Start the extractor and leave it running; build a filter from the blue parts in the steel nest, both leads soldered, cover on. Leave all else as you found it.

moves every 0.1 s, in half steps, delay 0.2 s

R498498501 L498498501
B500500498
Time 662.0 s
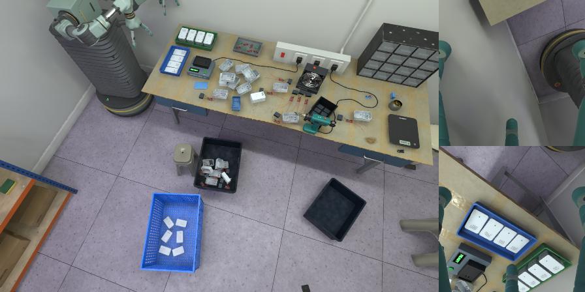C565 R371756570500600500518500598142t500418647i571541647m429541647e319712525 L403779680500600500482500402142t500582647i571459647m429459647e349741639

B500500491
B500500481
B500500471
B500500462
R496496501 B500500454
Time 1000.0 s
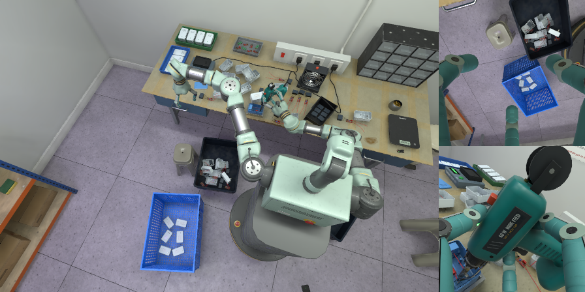C565 R577769459455503589589510544056t500459648i520518648m463516646e663750372 L454757445500600500600500498088t500552647i545474647m455474647e517699412

hold
hold
hold
hold
hold
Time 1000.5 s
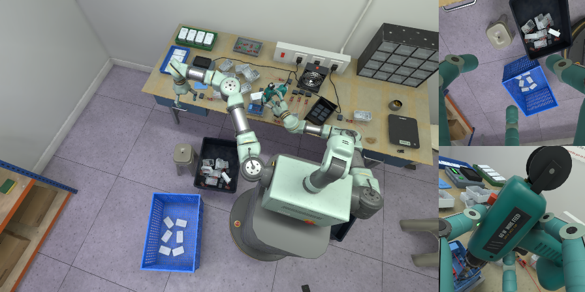C565 R577769459455503589589510544056t500459648i520518648m463516646e663750372 L454757445500600500600500498088t500552647i545474647m455474647e517699412

hold
hold
hold
hold
hold
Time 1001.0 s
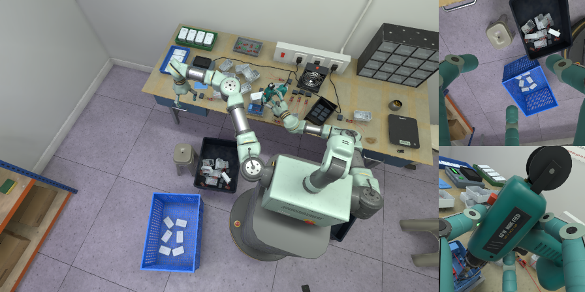C565 R577769459455503589589510544056t500459648i520518648m463516646e663750372 L454757445500600500600500498088t500552647i545474647m455474647e517699412

hold
hold
hold
hold
hold
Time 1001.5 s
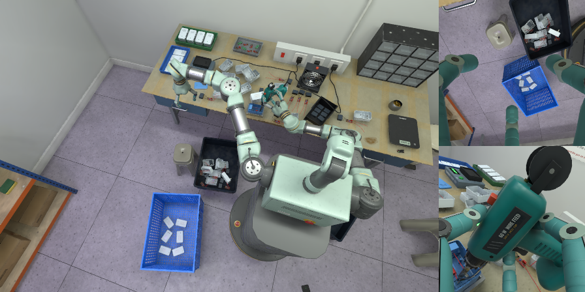C565 R577769459455503589589510544056t500459648i520518648m463516646e663750372 L454757445500600500600500498088t500552647i545474647m455474647e517699412

hold
hold
hold
hold
hold
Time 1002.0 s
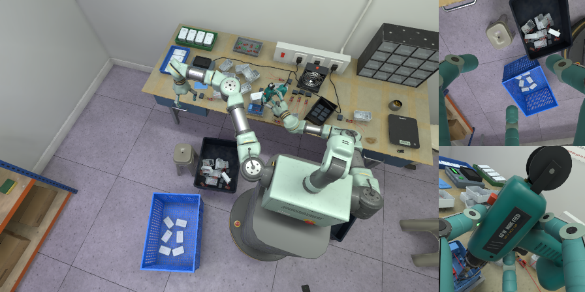C565 R577769459455503589589510544056t500459648i520518648m463516646e663750372 L454757445500600500600500498088t500552647i545474647m455474647e517699412

hold
hold
hold
hold
hold
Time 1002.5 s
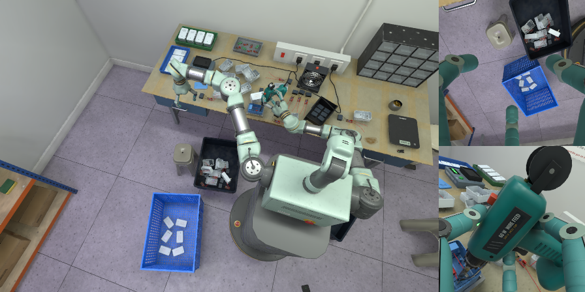C565 R577769459455503589589510544056t500459648i520518648m463516646e663750372 L454757445500600500600500498088t500552647i545474647m455474647e517699412

hold
hold
hold
hold
hold
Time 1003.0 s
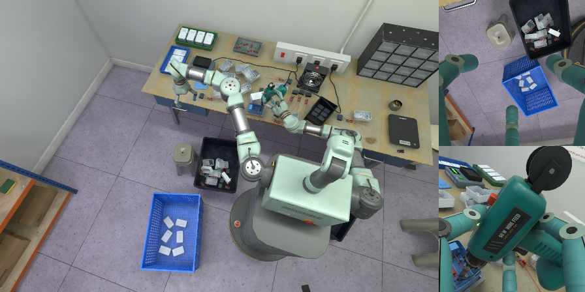C565 R577769459455503589589510544056t500459648i520518648m463516646e663750372 L454757445500600500600500498088t500552647i545474647m455474647e517699412

hold
hold
hold
hold
hold
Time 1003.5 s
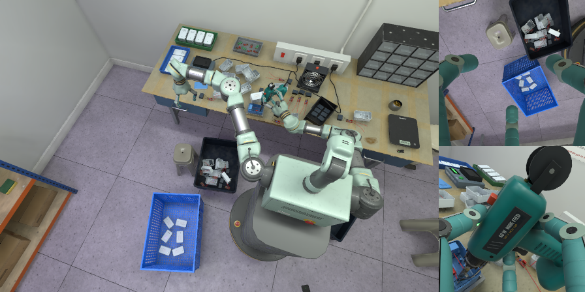C565 R577769459455503589589510544056t500459648i520518648m463516646e663750372 L454757445500600500600500498088t500552647i545474647m455474647e517699412

hold
hold
hold
hold
hold
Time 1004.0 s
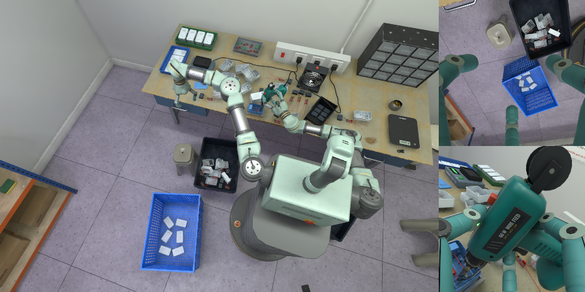C565 R577769459455503589589510544056t500459648i520518648m463516646e663750372 L454757445500600500600500498088t500552647i545474647m455474647e517699412

hold
hold
hold
hold
hold
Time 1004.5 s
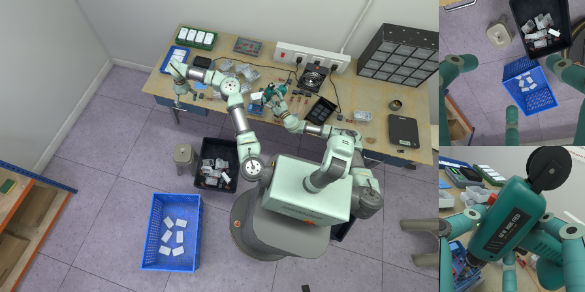C565 R577769459455503589589510544056t500459648i520518648m463516646e663750372 L454757445500600500600500498088t500552647i545474647m455474647e517699412

hold
hold
hold
hold
hold
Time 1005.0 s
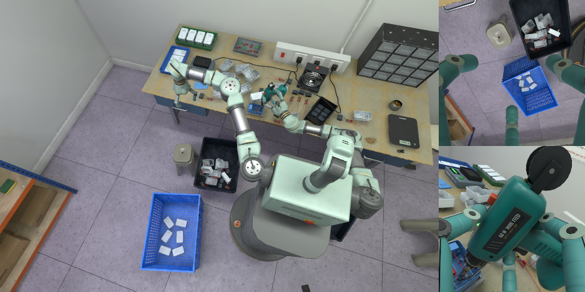C565 R577769459455503589589510544056t500459648i520518648m463516646e663750372 L454757445500600500600500498088t500552647i545474647m455474647e517699412

hold
hold
hold
hold
hold
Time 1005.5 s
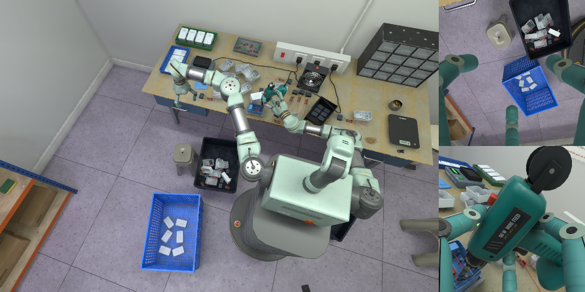C565 R577769459455503589589510544056t500459648i520518648m463516646e663750372 L454757445500600500600500498088t500552647i545474647m455474647e517699412

hold
hold
hold
hold
hold
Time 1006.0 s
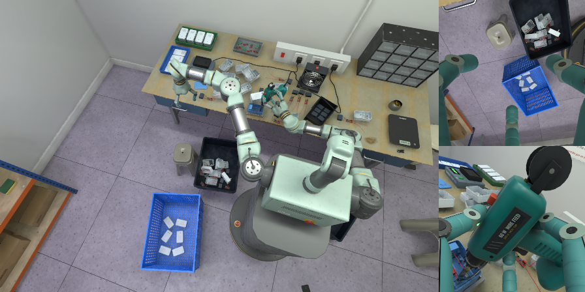C565 R577769459455503589589510544056t500459648i520518648m463516646e663750372 L454757445500600500600500498088t500552647i545474647m455474647e517699412

hold
hold
hold
hold
hold
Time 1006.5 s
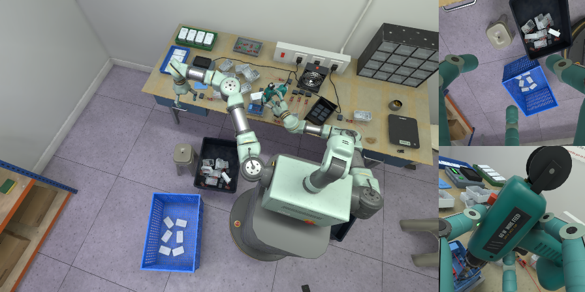C565 R577769459455503589589510544056t500459648i520518648m463516646e663750372 L454757445500600500600500498088t500552647i545474647m455474647e517699412

hold
hold
hold
hold
hold
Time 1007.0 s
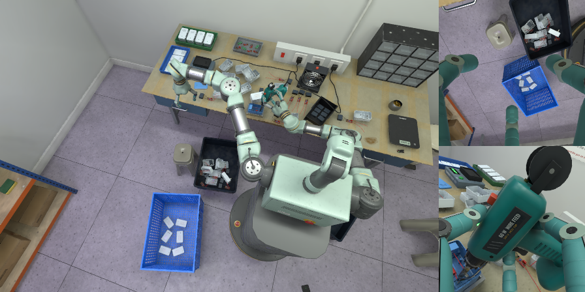C565 R577769459455503589589510544056t500459648i520518648m463516646e663750372 L454757445500600500600500498088t500552647i545474647m455474647e517699412

R501496497
R501492497
R501486497
R500480496
R501478497
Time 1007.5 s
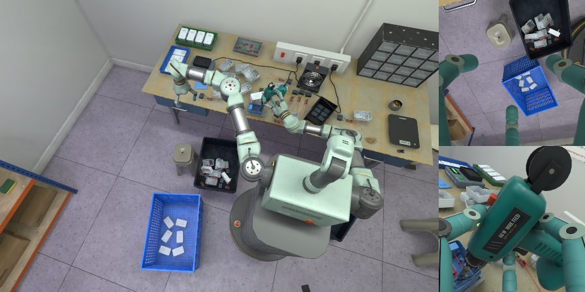C565 R577769459455503589589510544056t500459648i520518648m463516646e663749372 L454757445500600500600500498088t500552647i545474647m455474647e517699412

R503478497 L502496495
hold
hold
hold
hold
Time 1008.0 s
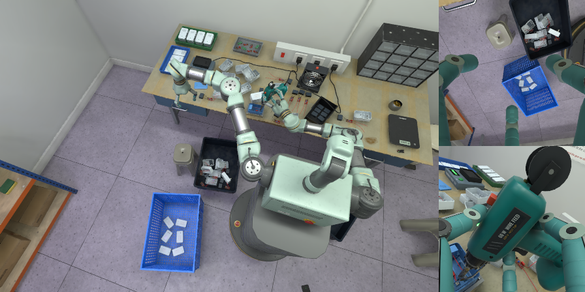C565 R577767459455503589589509544056t500459648i520518647m463516646e663747373 L454757445500600500600500498088t500552647i545474647m455474647e517699412

hold
hold
Ri505494499m494504500
Ri508490498m485509500
Ri510485496m480512499
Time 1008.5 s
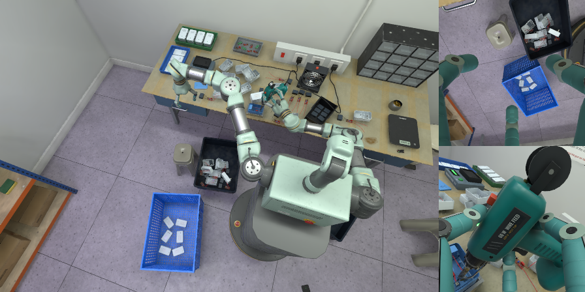C565 R577767459455503589589509544057t500459648i520518648m462517646e663747373 L454757445500600500600500498088t500552647i545474647m455474647e517699412

Ri507483495m484509498
Ri503481495m500500499
Ri498478495m508495501
Ri493477496m510494501
hold
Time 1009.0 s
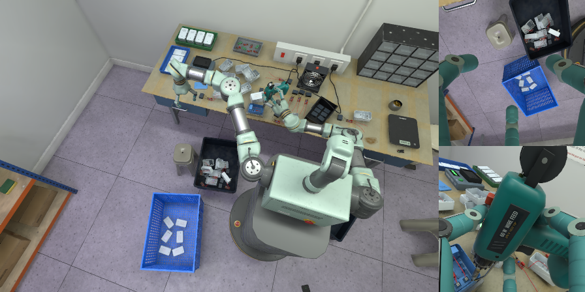C565 R577767459455503589589510544070t500460648i528515645m448525645e663747373 L454757445500600500600500498088t500552647i545474647m455474647e517699412

hold
hold
hold
hold
hold
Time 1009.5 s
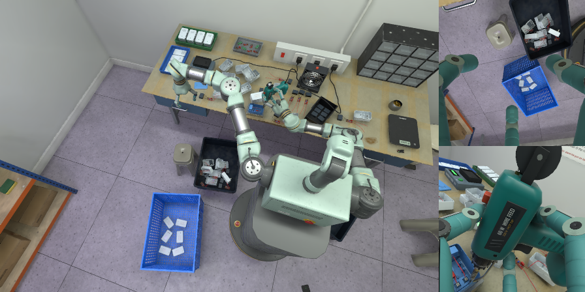C565 R577767459455503589589509544066t500457649i528512647m454522646e663747373 L454757445500600500600500498088t500552647i545474647m455474647e517699412

Ri488497502m518495501
Rm512498505
Ri488495500m522491497
Rt500509499i492489499m524489494
Rt500507498i495489499m523491494
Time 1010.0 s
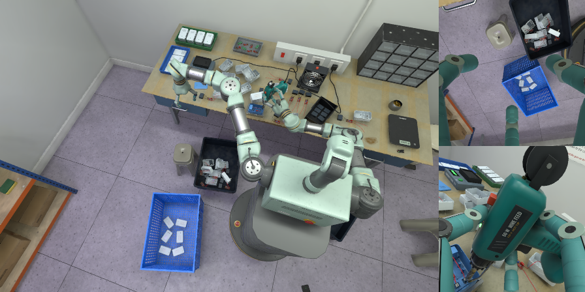C565 R577767459455503589589509544059t500461648i523519651m462521649e663747373 L454757445500600500600500498088t500552647i545474647m455474647e517699412

Rt500509498i495489500m518494497
Rt500511498m514496498
Rt500512498i495491500m513497497
hold
hold
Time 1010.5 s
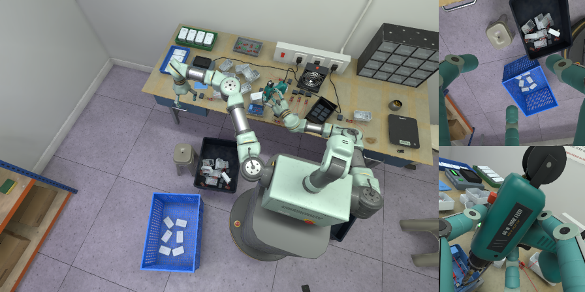C565 R577767459455503589589510544054t500460648i524518653m470519648e663747373 L454757445500600500600500498088t500552647i545474647m455474647e517699412

hold
hold
hold
hold
hold
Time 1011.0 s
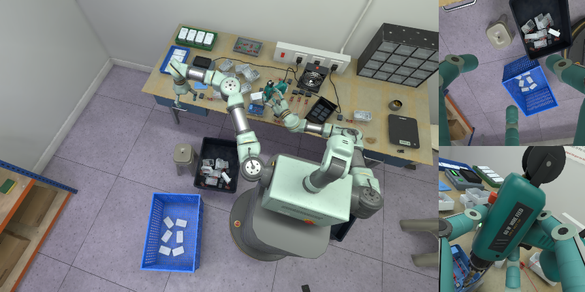C565 R577767459455503589589510544054t500460648i525518654m470520648e663747373 L454757445500600500600500498088t500552647i545474647m455474647e517699412

hold
hold
hold
hold
R497496497
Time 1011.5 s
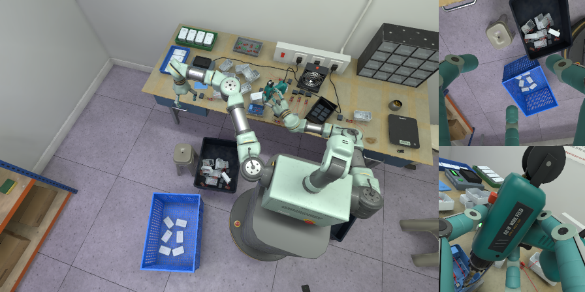C565 R577767459455503589589510544055t500460648i525518654m470520648e663747373 L454757445500600500600500498088t500552647i545474647m455474647e517699412

R493498498
R485500499
R481502501
R479504501
R483504500
